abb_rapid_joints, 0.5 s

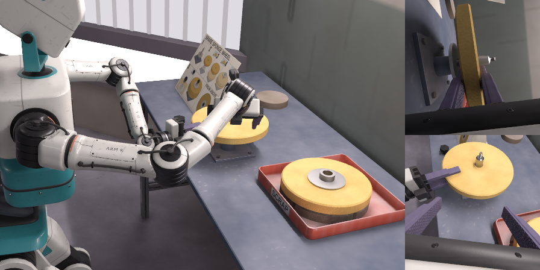R joints 83 26 -65 68 -80 70 147, 631 -28 227, 23 67 -71, 95 -32 0, 128. L joints 80 22 -124 99 -12 -98 36, 627 167 113, 97 25 1, -1 0 100, 29. Torso joints 324. Base. Camera 73 -1298 913, 30 83 -47, 95 -32 4
T_ROB_R: MoveAbsJ [83.2,26.4,-64.9,68.2,-80.2,69.7,146.6], vmax, fine, tool0;
T_ROB_R: g_MoveTo 128.0;
T_ROB_L: MoveAbsJ [80.3,22.1,-124.0,98.9,-12.4,-98.2,35.6], vmax, fine, tool0;
T_ROB_L: g_MoveTo 29.0;
Set_torso [324.5];
Set_base [0.0,0.0,0.0];

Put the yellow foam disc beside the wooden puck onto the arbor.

T_ROB_R: MoveAbsJ [83.1,26.4,-64.9,68.2,-80.3,69.6,146.6], vmax, fine, tool0;
T_ROB_L: MoveAbsJ [75.8,21.5,-122.4,94.9,-15.1,-97.4,35.6], vmax, fine, tool0;
T_ROB_L: g_MoveTo 69.0;
Set_base [0.2,0.0,0.0];
